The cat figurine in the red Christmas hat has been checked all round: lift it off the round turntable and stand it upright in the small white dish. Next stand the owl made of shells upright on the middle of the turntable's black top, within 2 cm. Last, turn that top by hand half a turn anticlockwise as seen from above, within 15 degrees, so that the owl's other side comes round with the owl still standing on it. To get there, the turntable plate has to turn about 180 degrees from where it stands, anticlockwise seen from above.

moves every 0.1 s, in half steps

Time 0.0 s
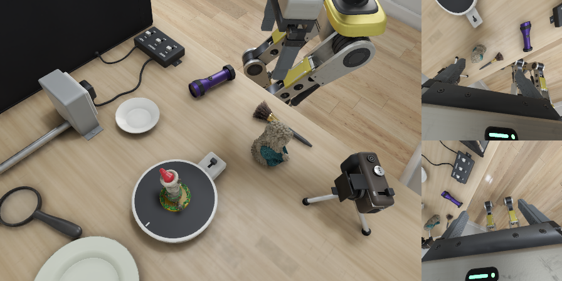C559 R499565454500600500494500600110e527521520 L534581346500600500494500600110e605537337

hold
L498500497500498500500
L491504487501492504500
L478512466501484512500e500526493
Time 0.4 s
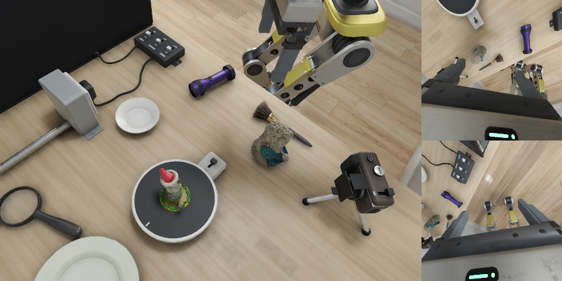C559 R499565454500600500494500600110e527521520 L533582344498600501490499599110e605538337

L466522446502474516500e496546488
L456534428503464518500e490562485
L447546415501458519500e478566486
L439556411498454518500e466570487
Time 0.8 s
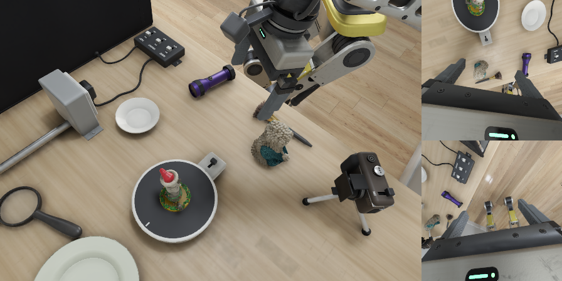C559 R499565454500600500494500600110e527521520 L523590328484599500464495593110e602550334

L433566413497454517500e455570493
L426570420495456513500e444568498
L424568431490460510500e436558504
L424556446486466508500e433540509
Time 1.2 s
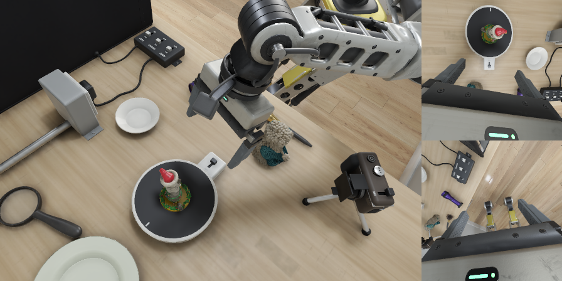C559 R499565454500600500494500600110e527521520 L509603314478597491440493580110e590564334

L430542457485472506500e435528512
L440530467485478506500e443522513
L452518478486484505500e455516513
L466508487490490503500e470506509
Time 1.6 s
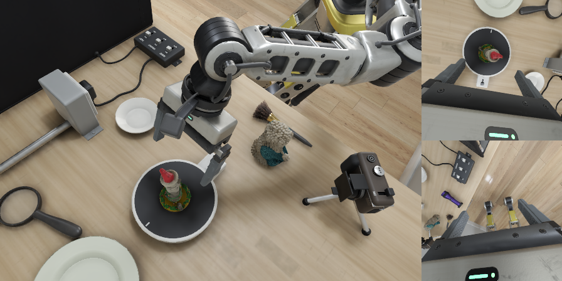C559 R499565454500600500494500600110e527521520 L495610307477595477427499568110e578569336

L483502493
hold
L500500500498500501500
hold
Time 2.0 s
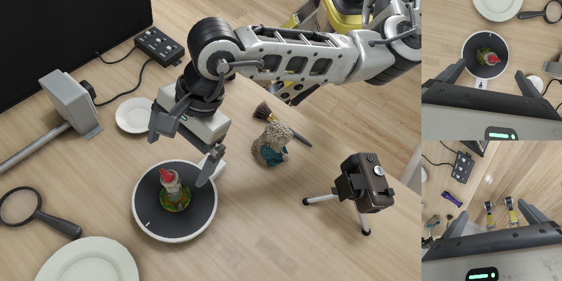C559 R499565454500600500494500600110e527521520 L494610306477594475426500568110e576569337

hold
L494522492500500500470
L488542487
L484556484
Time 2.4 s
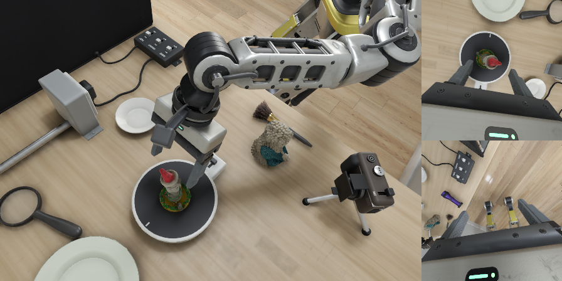C559 R499565454500600500494500600110e527521520 L492616304477594475426500567080e575571338

L482556486
L486546488
L490532490
L497514495
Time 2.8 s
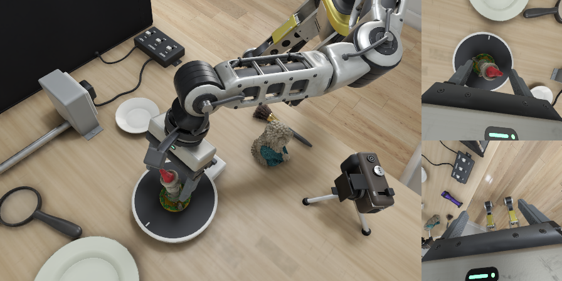C559 R499565454500600500494500600110e527521520 L489624302477594475426500567080e570574340

L499504498
hold
hold
L500500500500500500460
L500500500500500500460
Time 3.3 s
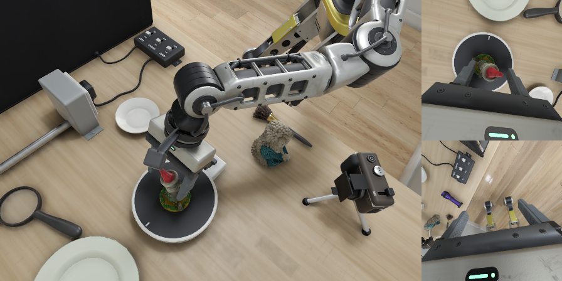C559 R499565454500600500494500600110e527521520 L489625302477594475426500567069e570575340

L500500500500500500460
L500500500500500500460
L500500500500500500490
L500500500500500500490
L498488504500500500490
L494470512
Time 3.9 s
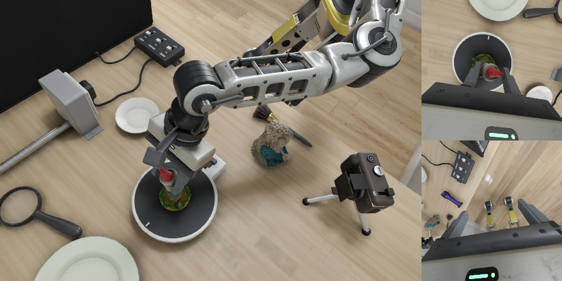C559 R499565454500600500494500600110e527521520 L489624302477594475426500567046e570574340

L486460532500504500500
L474464560500510497500
L462476581502516499500
L456490590500520500500
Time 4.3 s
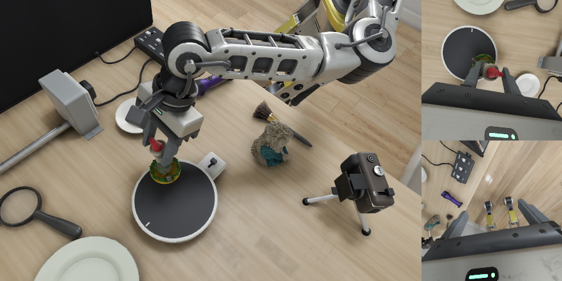C559 R499565454500600500494500600110e527521520 L484617313476594477431500572046e568574341

L457498592500522500500
L457500595500524500500
L457498595500524500500e468504518
L457500595500524500500e463502521
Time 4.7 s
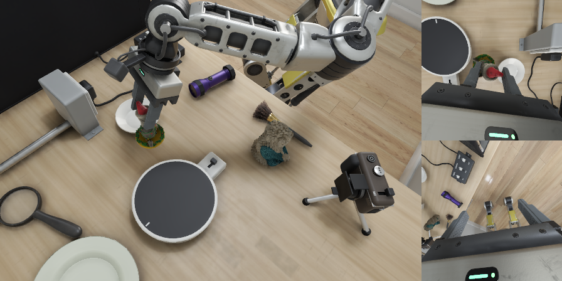C559 R499565454500600500494500600110e527521520 L474617336472594481446500584046e562576344

L457504592501522502500
L458512589501522502500
L464524577500518500500
L473540559500510500500
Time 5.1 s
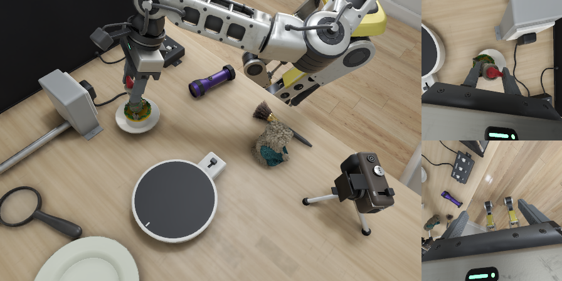C559 R499565454500600500494500600110e527521520 L465621354469594486459500591046e554578350

L486546535500504500500
L493540515
L498526504
hold
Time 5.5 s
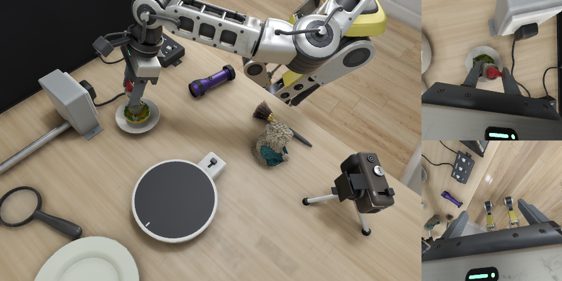C559 R499565454500600500494500600110e527521520 L464628357469594486460500591046e552582353

hold
hold
hold
L500516500
L500530500
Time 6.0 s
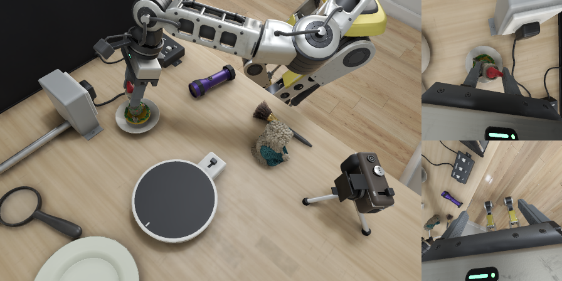C559 R499565454500600500494500600110e527521520 L464630357469594486460500591046e552582353

L500532500
L500520500
L500510500
hold
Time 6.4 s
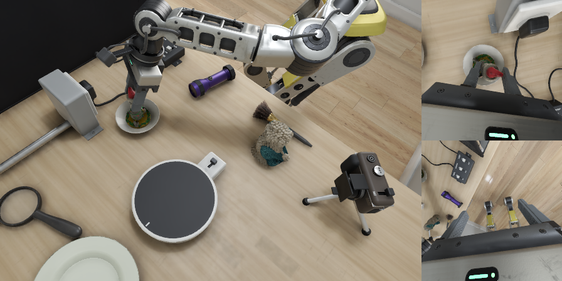C559 R499565454500600500494500600110e527521520 L464634357469594486460500591046e552584354

hold
L500502500500502500540
L500502500500502500540
L500502500500500500535
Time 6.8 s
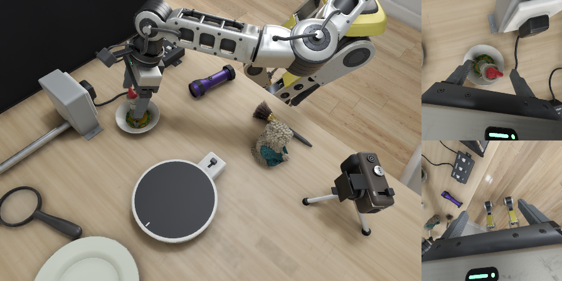C559 R499565454500600500494500600110e527521520 L464634357469594487460500592086e553584353

hold
hold
hold
L504486502
L512462506
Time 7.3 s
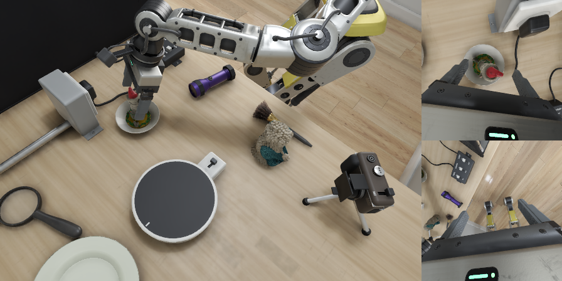C559 R499565454500600500494500600110e527521520 L464634357469594486460500592098e553584353

L517434507
L521414509e509466479
L537416503
L562438487
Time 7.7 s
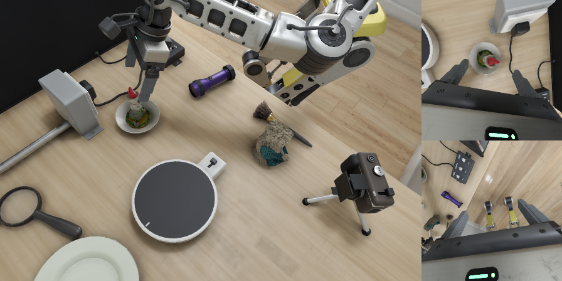C559 R499565454500600500494500600110e527521520 L470618359468594486460500592098e556578348

L583462475
L593484473500502497500
L599494474
L601498472500502500500
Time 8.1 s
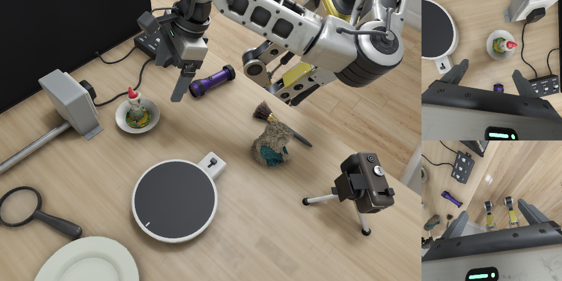C559 R499565454500600500494500600110e527521520 L489612353469594486461500592098e573573338

L602496471500502500500
L602496471
L601496472502502499500
L601498472
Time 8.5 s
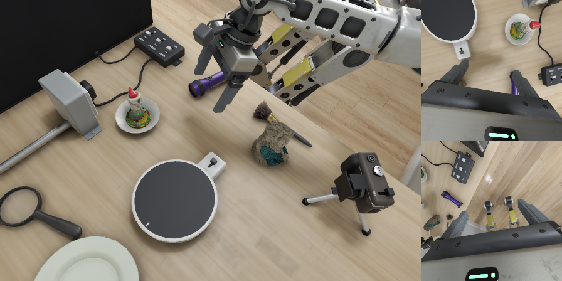C559 R499565454500600500494500600110e527521520 L510611347468594487462500592098e597559333

L600496471500502500500e605410516
L600496471500502500500e601420528
L601496472
L601496472
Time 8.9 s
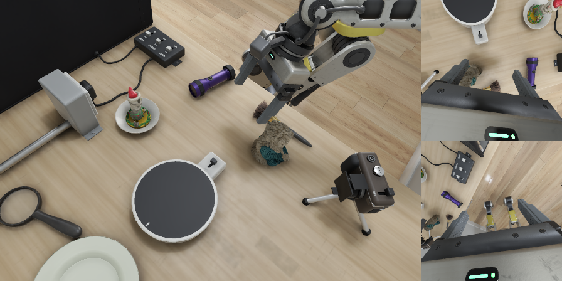C559 R499565454500600500494500600110e527521520 L532611341468594487463500593098e619541339

L593498473502502499500
L582502473
L561508479
L537516486499500498500
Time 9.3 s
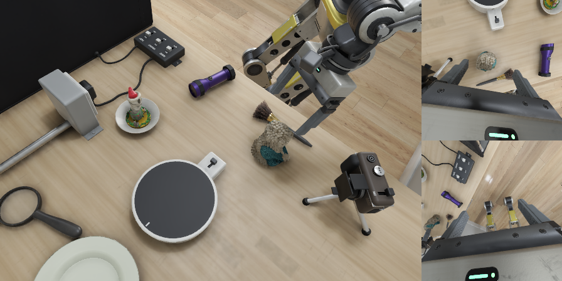C559 R499565454500600500494500600110e527521520 L548611336468594488464499593098e634533349

L519516492
L507510495
hold
hold
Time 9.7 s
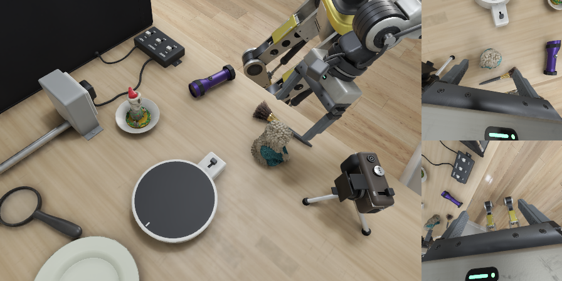C559 R499565454500600500494500600110e527521520 L552613335468594488464500593098e635532349

hold
L489524495
L477550492
L470566489
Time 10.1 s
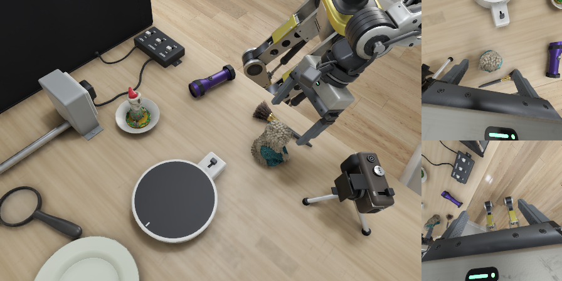C559 R499565454500600500494500600110e527521520 L549618334468594488464500593098e631534346

L470566489
L477554492e466532473
L484538494
L493518497
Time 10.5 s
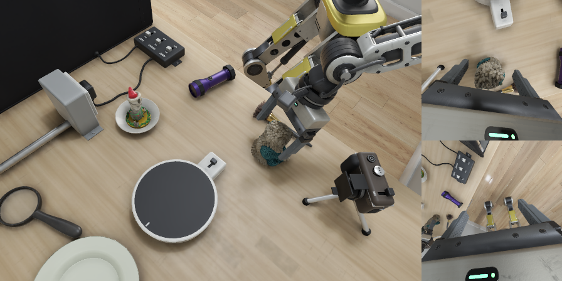C559 R499565454500600500494500600110e527521520 L544630332468594488464500593098e623540340

L500506500
hold
hold
L500500500500500500460
L500500500500500500460
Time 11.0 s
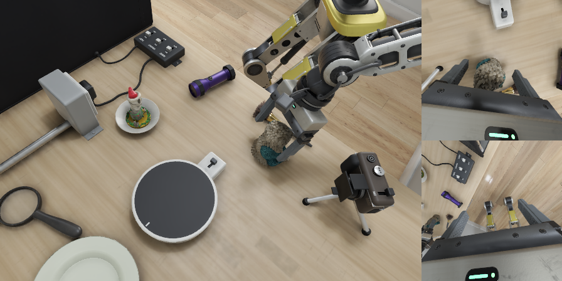C559 R499565454500600500494500600110e527521520 L544631332468594488464500593098e623541340

L500500500500500500460
L500500500500500500460
L500500500500500500490
L500500500500500500490
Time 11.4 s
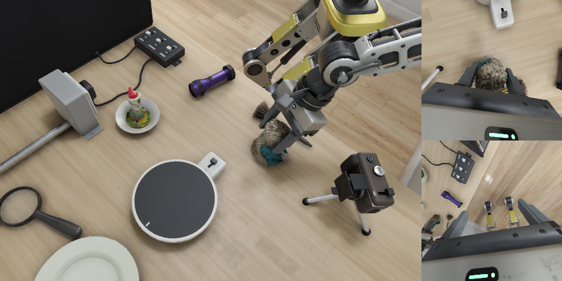C559 R499565454500600500494500600110e527521520 L544631332468594488464500593059e623541340

L500496500500500500490
L500478500
L497454500
L492432496
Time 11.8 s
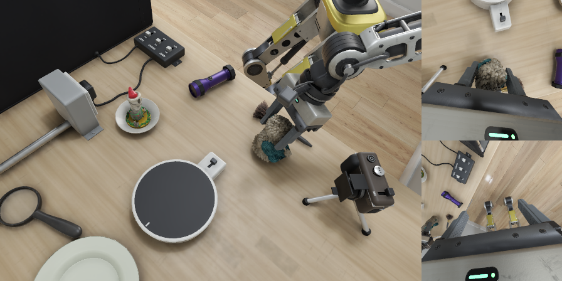C559 R499565454500600500494500600110e527521520 L544624332468594488464500593059e624539341

L482418488
L460424475
L438444461
L423470454
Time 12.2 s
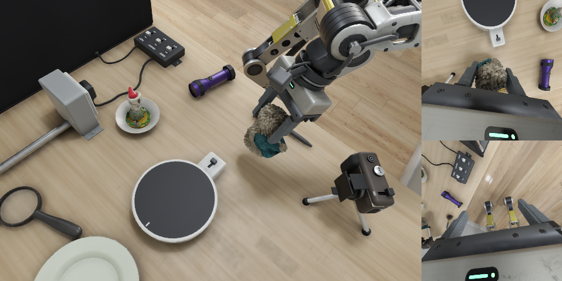C559 R499565454500600500494500600110e527521520 L534610326469594488464500593059e622540340

L417488449
L416496447
L416500447
L416500447
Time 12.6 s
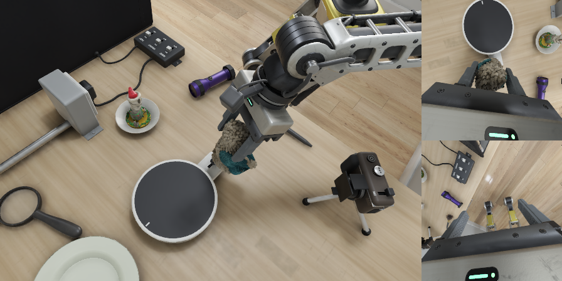C559 R499565454500600500494500600110e527521520 L516610315469594488464500593059e606552334

L416500447
L416500447
L418500448
L427506453
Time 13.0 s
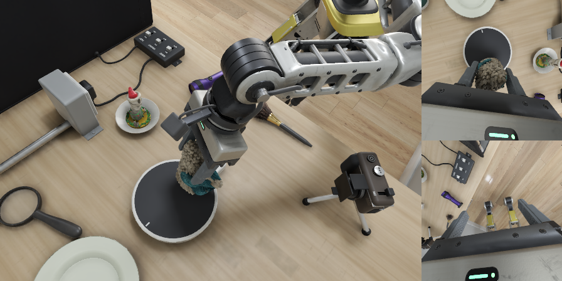C559 R499565454500600500494500600110e527521520 L500610305469594489464499593059e585566334

L442512463
L461518476
L480518485
L491510491
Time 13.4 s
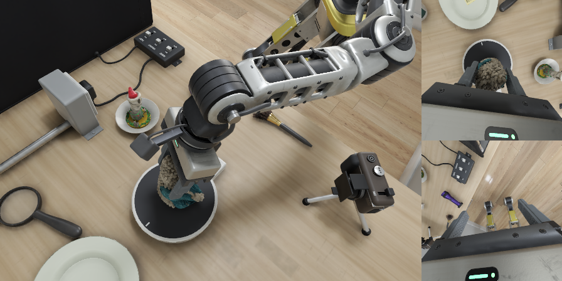C559 R499565454500600500494500600110e527521520 L491615299468594488464500593059e573570338

L498502497
hold
hold
hold
L499510498
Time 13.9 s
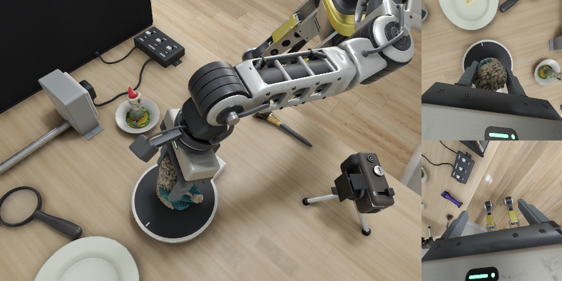C559 R499565454500600500494500600110e527521520 L491615299468594488464500593059e572571338

L499522498
L497524500e498502501
L499516498e500498500
L502506499
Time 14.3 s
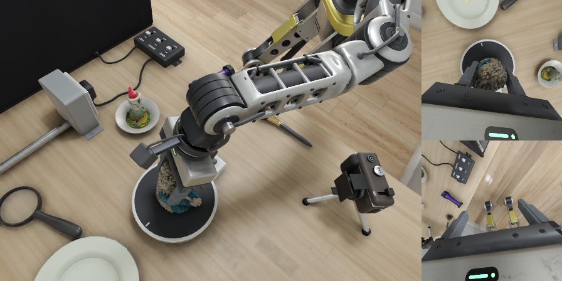C559 R499565454500600500494500600110e527521520 L490619299468594488464500593059e572571339

hold
L500502500
hold
hold
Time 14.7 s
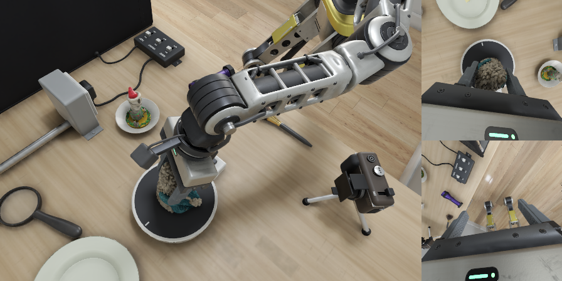C559 R499565454500600500494500600110e527521520 L490619299468594488464500593059e572571339

L500498500
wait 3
L500500500500500500530
hold
hold
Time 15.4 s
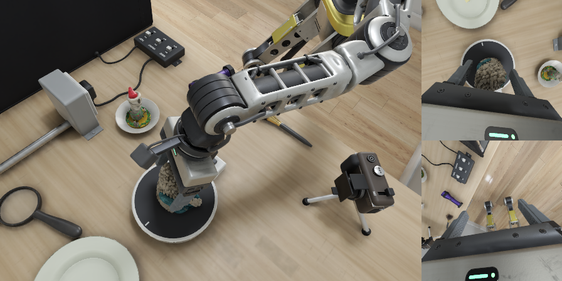C559 R499565454500600500494500600110e527521520 L490619298468594488464500593082e572571339

hold
hold
L507480503
L517454507
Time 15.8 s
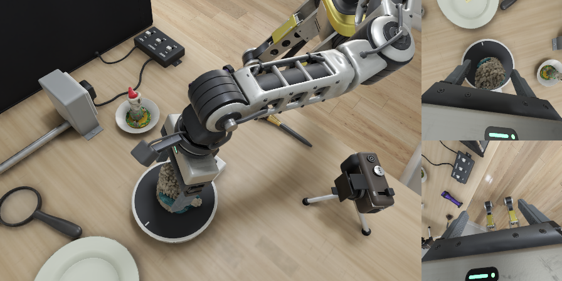C559 R499565454500600500494500600110e527521520 L491617299468594488464500593089e572571338

L537436503498502504500
L554436493497504512500
L570470477495510521500
L573510465493514527500
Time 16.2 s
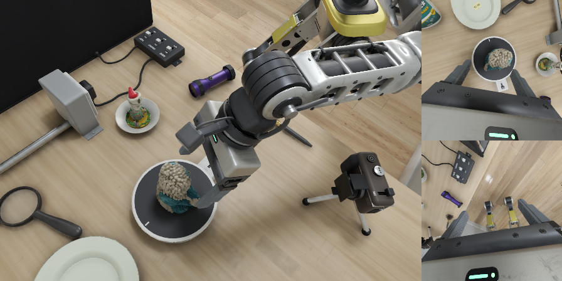C559 R499565454500600500494500600110e527521520 L503608296457589486469500595089e589564334

L571528462493514527500
L566528462493512525500
L554522469494506516500
R500500500 L538518478
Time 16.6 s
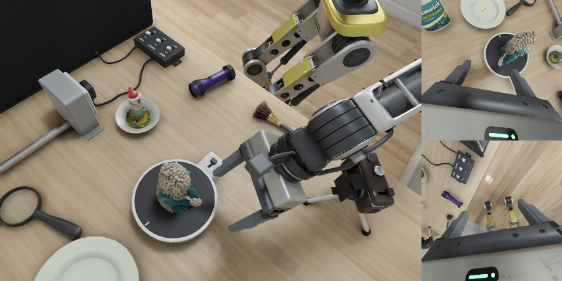C559 R499565454500600500494500600110e527521520 L516613289444581485475500597089e606551334

L522510489500500503500
hold
hold
L498502501
